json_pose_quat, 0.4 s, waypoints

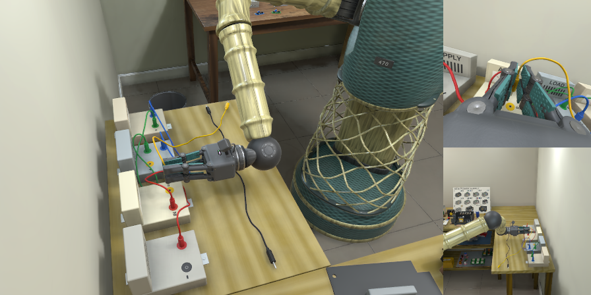R 978 -241 111, 79 -62 1, -62 -79 -1, 10. Base. Camera 1343 184 688, -59 -44 -68, -60 80 0
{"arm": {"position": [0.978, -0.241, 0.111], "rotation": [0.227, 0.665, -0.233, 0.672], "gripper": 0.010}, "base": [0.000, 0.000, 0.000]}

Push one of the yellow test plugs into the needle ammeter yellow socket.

{"arm": {"position": [0.973, -0.245, 0.086], "rotation": [0.226, 0.668, -0.235, 0.669], "gripper": 0.000}}
